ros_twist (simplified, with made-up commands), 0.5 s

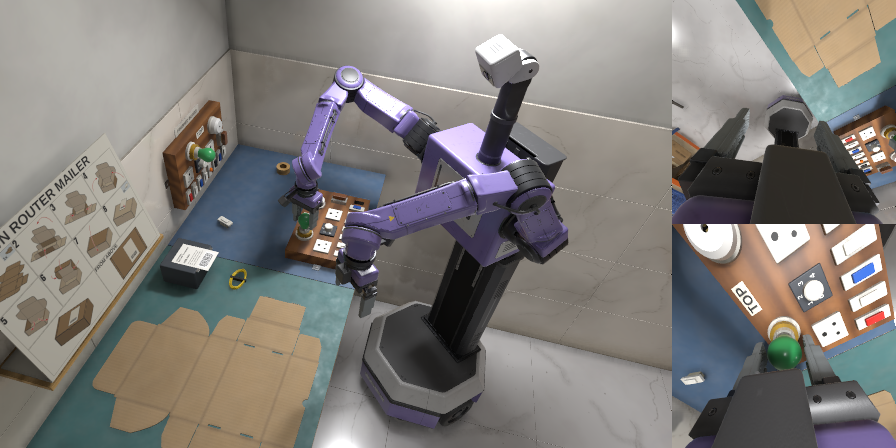R 453 -286 104, 0 0 -100, -42 91 0, 53. L 554 141 273, 0 0 -100, 0 -100 0, 94. Base. Camera 991 684 1162, -41 -60 -69, -86 50 7

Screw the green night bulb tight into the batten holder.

right_twist: {linear: {x: 0.001, y: -0.001, z: 0.000}, angular: {x: 0.00, y: 0.00, z: 0.64}}
right_gripper: {position: 0.053}
left_twist: {linear: {x: 0.000, y: 0.000, z: 0.000}, angular: {x: 0.00, y: 0.00, z: 0.00}}
left_gripper: {position: 0.094}
cmd_vel: {linear: {x: 0.000, y: 0.000}, angular: {z: 0.000}}
